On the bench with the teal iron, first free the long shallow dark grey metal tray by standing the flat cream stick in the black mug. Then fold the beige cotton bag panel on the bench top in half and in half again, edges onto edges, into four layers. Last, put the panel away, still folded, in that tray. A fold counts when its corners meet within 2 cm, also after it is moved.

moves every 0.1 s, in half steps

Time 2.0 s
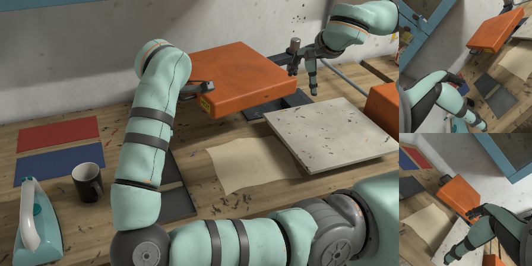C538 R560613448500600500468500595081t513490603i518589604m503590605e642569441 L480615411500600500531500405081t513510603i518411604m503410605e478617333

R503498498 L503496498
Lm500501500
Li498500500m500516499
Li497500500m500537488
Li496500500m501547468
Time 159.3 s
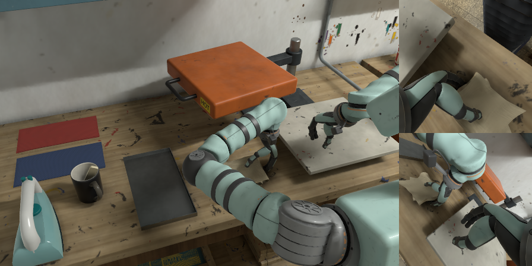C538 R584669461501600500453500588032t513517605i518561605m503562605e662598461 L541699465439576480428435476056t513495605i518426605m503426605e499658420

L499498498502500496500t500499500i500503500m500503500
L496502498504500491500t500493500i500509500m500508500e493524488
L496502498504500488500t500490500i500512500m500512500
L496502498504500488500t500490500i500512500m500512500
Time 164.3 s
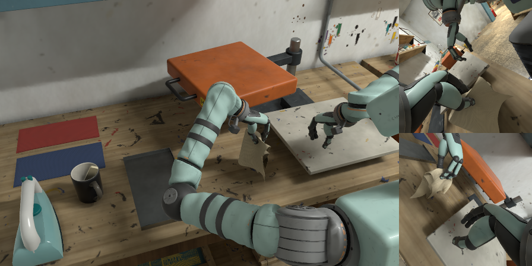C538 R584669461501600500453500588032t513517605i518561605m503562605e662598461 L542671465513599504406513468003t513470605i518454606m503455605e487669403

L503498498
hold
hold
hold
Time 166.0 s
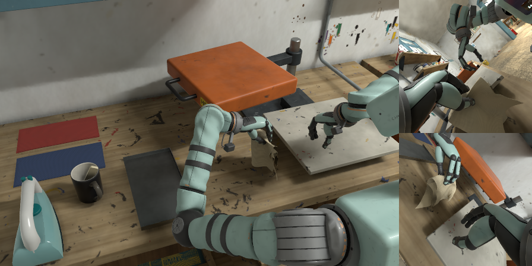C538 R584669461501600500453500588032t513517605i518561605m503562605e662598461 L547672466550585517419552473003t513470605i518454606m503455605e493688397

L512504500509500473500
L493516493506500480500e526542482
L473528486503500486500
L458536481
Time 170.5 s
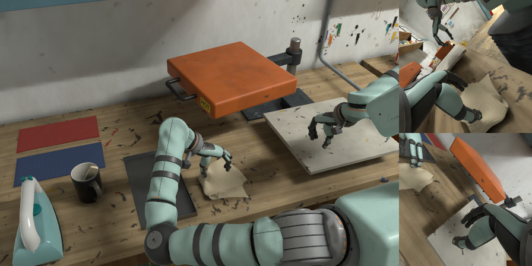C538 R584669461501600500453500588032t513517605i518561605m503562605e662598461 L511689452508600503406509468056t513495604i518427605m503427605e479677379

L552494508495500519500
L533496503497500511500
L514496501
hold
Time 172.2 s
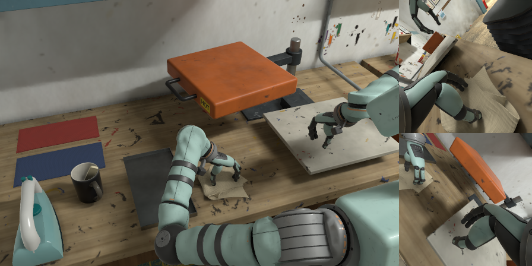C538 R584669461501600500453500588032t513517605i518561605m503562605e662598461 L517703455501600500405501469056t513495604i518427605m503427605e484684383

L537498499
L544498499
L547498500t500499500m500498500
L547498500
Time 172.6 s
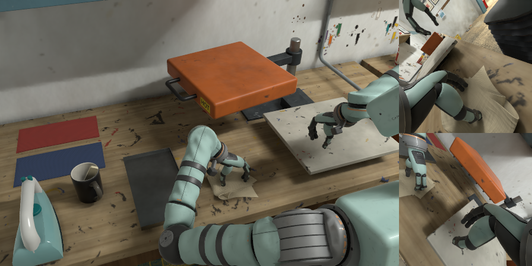C538 R584669461501600500453500588032t513517605i518561605m503562605e662598461 L524703455501600500405501469056t513496604i518427605m503428605e486686385

L547498497
L546498498
L547498500m500498500
L544498499e518516517
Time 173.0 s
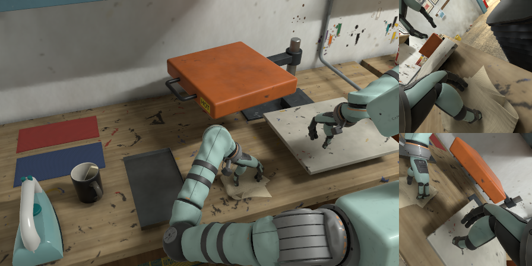C538 R584669461501600500453500588032t513517605i518561605m503562605e662598461 L536703455501600500405501469056t512495604i518427605m503427605e488687388

L539494499
L526478500t501499501m500498501
L511460503
L511448510498500508500m500501500
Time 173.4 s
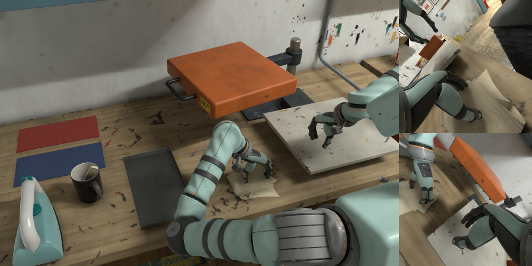C538 R584669461501600500453500588032t513517605i518561605m503562605e662598461 L541699456501600500405501469057t513495605i518427605m503425606e489686392

L518446517494500518500t500500499
L524456523491500524500
L526466527490500530500
L527470525491500531500
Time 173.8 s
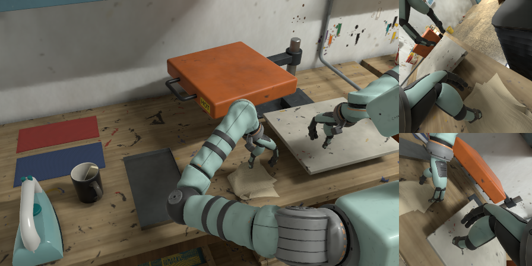C538 R584669461501600500453500588032t513517605i518561605m503562605e662598461 L545690461483598494406482470056t513494604i518427605m503426605e490671406

L526472524492500529500
L520476518493500523500
L515482512494500518500
L508490505498500508500
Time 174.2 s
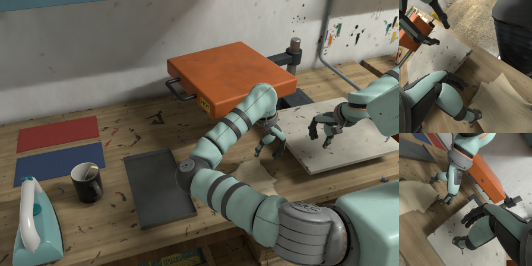C538 R584669461501600500453500588032t513517605i518561605m503562605e662598461 L548685465466593488411464471056t513495604i518427605m503426605e495659417

L503494501
hold
hold
hold
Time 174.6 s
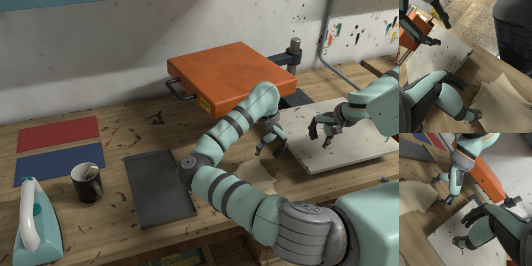C538 R584669461501600500453500588032t513517605i518561605m503562605e662598461 L549685465464593488412462471056t513495604i518427605m503426605e496659417

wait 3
L499498498
hold
L501496497
Le506508501
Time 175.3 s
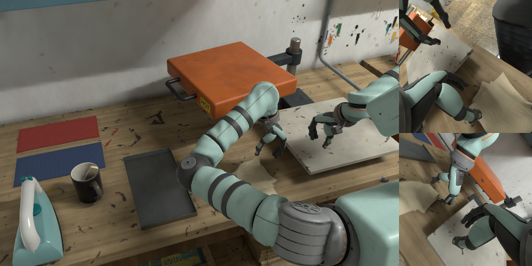C538 R584669461501600500453500588032t513517605i518561605m503562605e662598461 L549685465465593488412463471056t513495604i518427605m503426605e496659417

hold
L500498500500496500500t500493500i500506500m500505500
L496500500502486499500
L494498501502476499500i500506500m500505500
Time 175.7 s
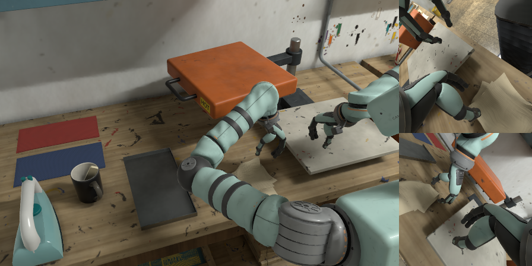C538 R584669461501600500453500588032t513517605i518561605m503562605e662598461 L548685466466593487413463467048t513490604i518431605m503430605e496660416

L493498504503468498500t500500501i500501500m500502500
L491500505505464497500t500496500i500503500m500502500
L490500506503464498500t500498500i500502500m500502500
L490498506503464498500t500496500i500503500
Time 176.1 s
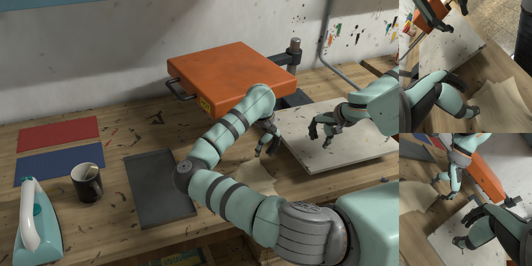C538 R584669461501600500453500588032t513517605i518561605m503562605e662598461 L547686467471594481423465447042t513488604i518433605m503432605e493659414

L491498505505464497500t500491499i500507499m500504499e492506491
L489500505505462497500t500501500i499500500m500501500e492508491
L489500505503462498500i500498500
L491500505503464498500
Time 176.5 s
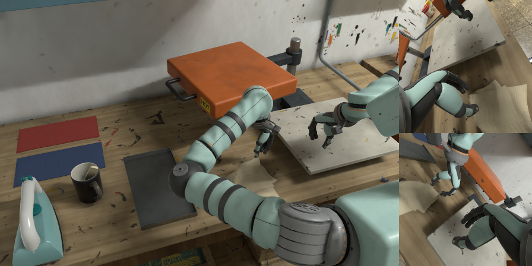C538 R584669461501600500453500588032t513517605i518561605m503562605e662598461 L544686468480595476443469424037t513485604i518436605m503434605e491660412

L491498505505464497500
L490498504505464497500
L490500504502464496500
L490506504502464496500
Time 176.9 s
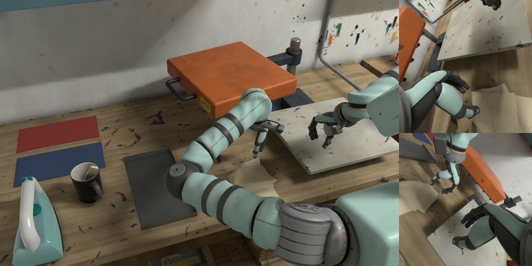C538 R584669461501600500453500588032t513517605i518561605m503562605e662598461 L542687470490596474466472410040t513487604i518435605m503434605e489658410

L493516504503468498500
L497528502504474500500
L498538501504478500500e503532493
L500538500503486501500
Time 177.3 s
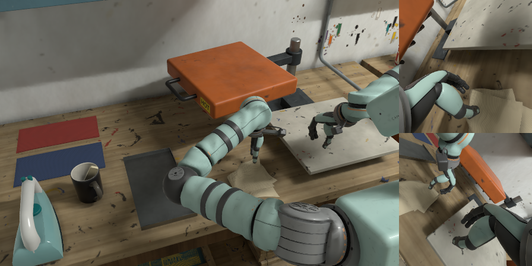C538 R584669461501600500453500588032t513517605i518561605m503562605e662598461 L541693471496597475486475404040t513487604i518434605m503434605e488661408

L502534499
L503522498
L501508497500500500500
hold
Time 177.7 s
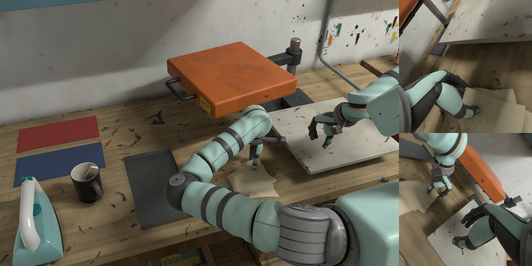C538 R584669461501600500453500588032t513517605i518561605m503562605e662598461 L541699471497597475488475404040t513487604i518434605m503434605e488665407

hold
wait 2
Lt500495500i500505500m500505500
hold
Lm500505500
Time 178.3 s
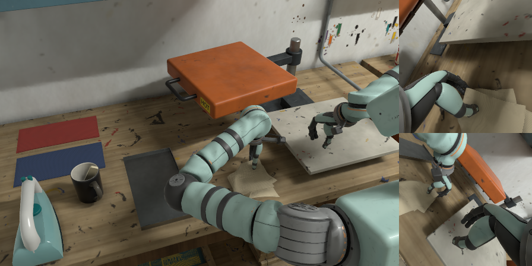C538 R584669461501600500453500588032t513517605i518561605m503562605e662598461 L541699471497597475488475404033t513483604i518439605m503438605e488665407

Lt500496500i500504500m500505500
Lt500496500i500504500m500505500
Li500504500m500505500
Lt499496500i500504500m500505500
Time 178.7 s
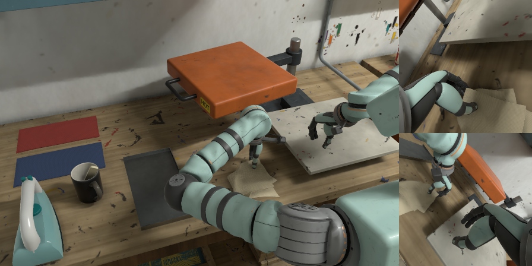C538 R584669461501600500453500588032t513517605i518561605m503562605e662598461 L541699471497597475488475404025t513480604i518442605m503443605e488665407

Lt499496500i500504500m500505500
Lt500496500i500504500m500505500
Lt500496500i500504500m500505500
Lt500496500i500504500m500505500
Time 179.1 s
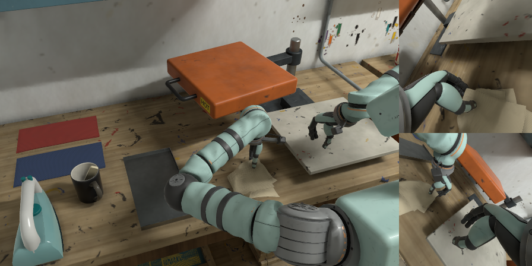C538 R584669461501600500453500588032t513517605i518561605m503562605e662598461 L541699471497597475488475404014t513475604i518448605m503450605e488665407

Lt500496500i500504500m500505500
Lt500495500i500505500m500505500
Lt500495500i500505500m500506500
Lt500495500i500505500m500506500
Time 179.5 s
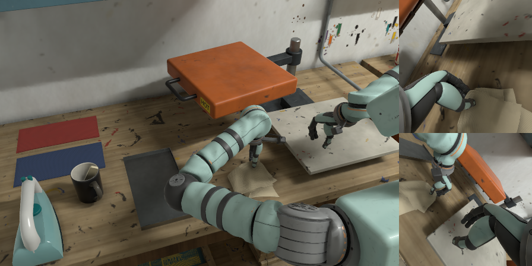C538 R584669461501600500453500588032t513517605i518561605m503562605e662598461 L541699471497597475488475404005t513472605i518453606m503455606e488665407

Lt500494500i500505500m500507499
Lt500493500i500506500m500506499
Lt500493499i500507499m500505499
Lt500497499i500507498
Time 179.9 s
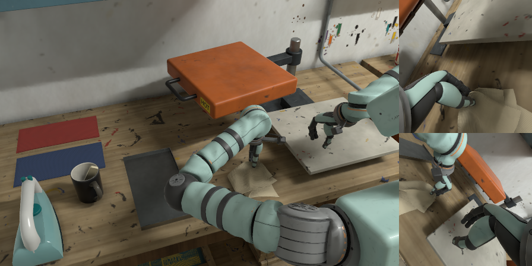C538 R584669461501600500453500588032t513517605i518561605m503562605e662598461 L541699471497597475488475404001t513470606i519455606m503458607e488665407

Lt500491497i499505498m501505497
Lt501486496i499506498m501507497
Lt501482495i498507498m501508496
Lm501508496
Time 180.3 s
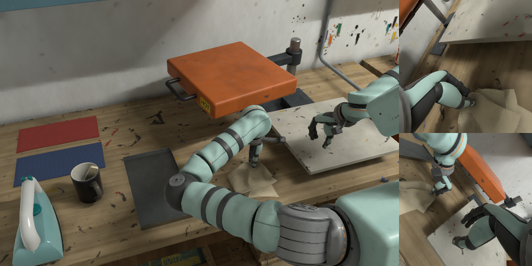C538 R584669461501600500453500588032t513517605i518561605m503562605e662598461 L541699471497597475488475404000t513470606i518457606m503458608e488665407

hold
hold
hold
hold
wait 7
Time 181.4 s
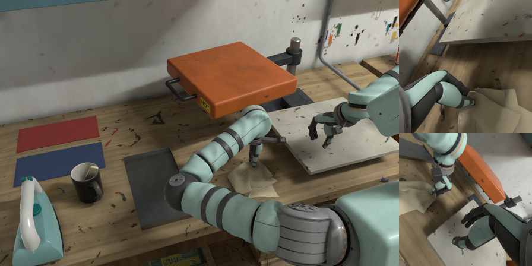C538 R584669461501600500453500588032t513517605i518561605m503562605e662598461 L541699471497597475488475404000t513470606i517456606m503458608e488665407

L500488496502502499500
L496470493504504500500
L494458490504506500500
L494456490504506500500
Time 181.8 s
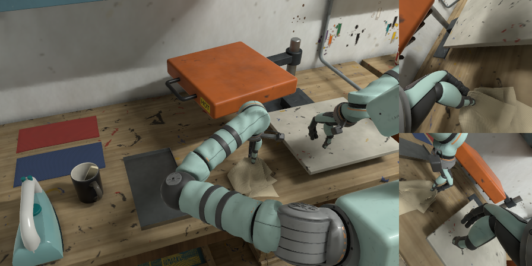C538 R584669461501600500453500588032t513517605i518561605m503562605e662598461 L540694470497597478486478404000t513470606i517456606m503458608e487662406

L495466491503504501500
L498484497
hold
hold
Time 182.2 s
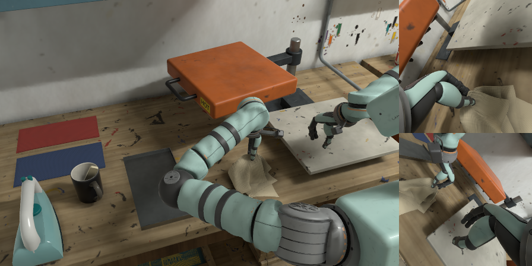C538 R584669461501600500453500588032t513517605i518561605m503562605e662598461 L539690469496598479484479404000t513470606i517456606m503458608e486660405

hold
hold
L496486493503510498500
L491474489508518498500
L487466487510522496500
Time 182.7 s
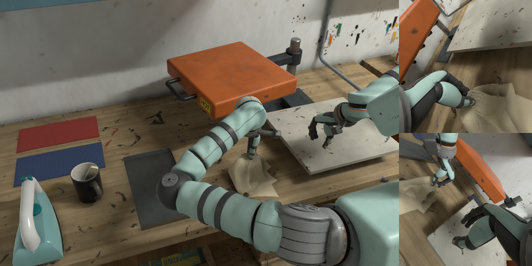C538 R584669461501600500453500588032t513517605i518561605m503562605e662598461 L538687468496598482477482404000t513470606i517456606m503458608e484660403

L483462487510526496500
L483464487510528496500e488508477
L482466485511528495500e490512476
L479472485510528494500
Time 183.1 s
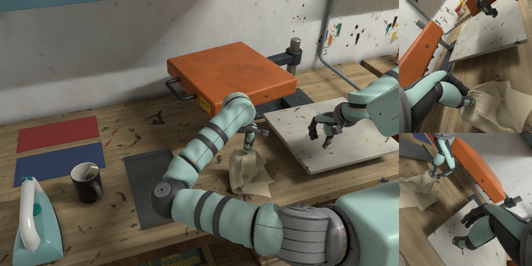C538 R584669461501600500453500588032t513517605i518561605m503562605e662598461 L533680466496600491457490410000t513470606i517456606m503458608e481661397

L476478487510526494500
L473484486509526495500
L471486487507528493500
L471486487509528492500
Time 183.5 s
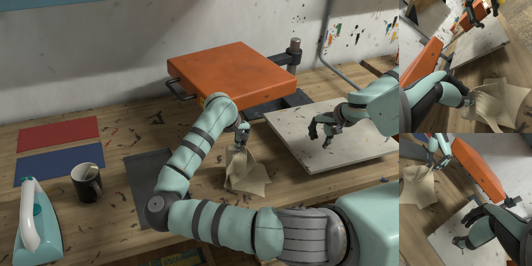C538 R584669461501600500453500588032t513517605i518561605m503562605e662598461 L527676463500600499439499421000t513470606i517456606m503458607e478663390

L473486486509526492500
L473488486509526492500
L471492487509528492500
L467500488507528493500
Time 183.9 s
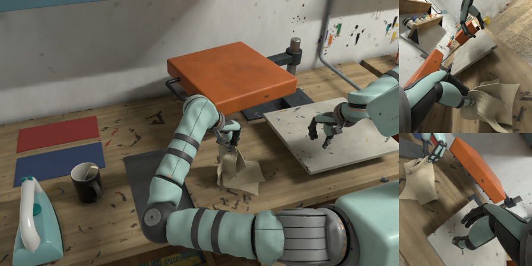C538 R584669461501600500453500588032t513517605i518561605m503562605e662598461 L520675461508600506424510436000t513469606i517456606m503458607e477666385

L464508487506528491500
L463514485505526490500e506526494
L463518485504526491500
L462520488504528491500
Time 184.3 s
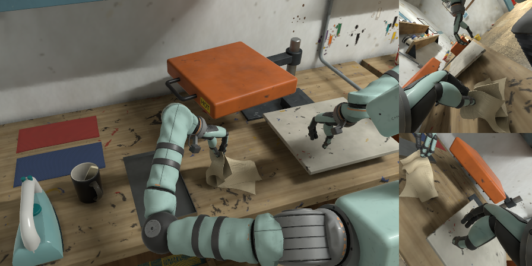C538 R584669461501600500453500588032t513517605i518561605m503562605e662598461 L512678458517598508413519454000t513469606i517456606m503458607e478671382

L462520488505528490500
L464524487505526490500
L462530488504524491500
L463538490504522491500
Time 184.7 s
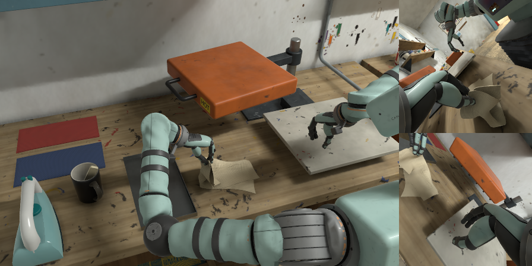C538 R584669461501600500453500588032t513517605i518561605m503562605e662598461 L503684456527596507408528473000t514469606i517456606m503458607e478673382

L466544490502520492500
L470546490501516494500
L477544493501512497500
L485534495
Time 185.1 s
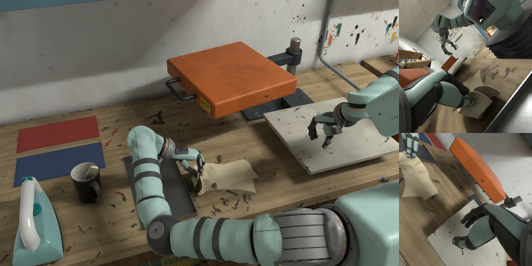C538 R584669461501600500453500588032t513517605i518561605m503562605e662598461 L496695454534594505407534486000t514469606i517456606m503458607e480675384

L491524496500502500500
L498512497
hold
hold
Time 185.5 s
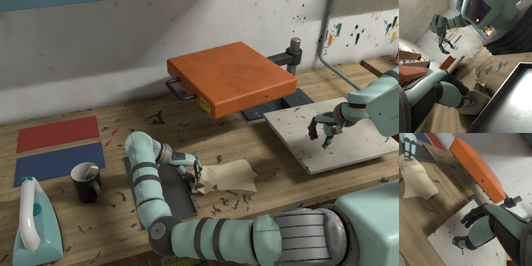C538 R584669461501600500453500588032t513517605i518561605m503562605e662598461 L494699454534594504407534487000t514469606i517456606m503458607e480677384

hold
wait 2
L504496500
hold
hold
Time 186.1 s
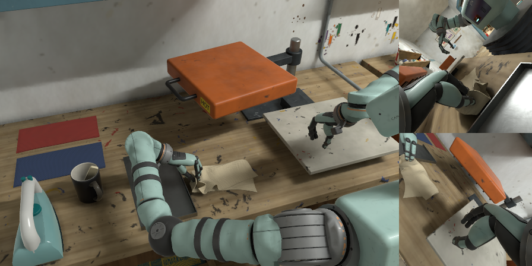C538 R584669461501600500453500588032t513517605i518561605m503562605e662598461 L495699454534594504407534487000t514469606i517456606m503458607e481677384

hold
L502496499
R490500499
R465504500501498502500
R438508503
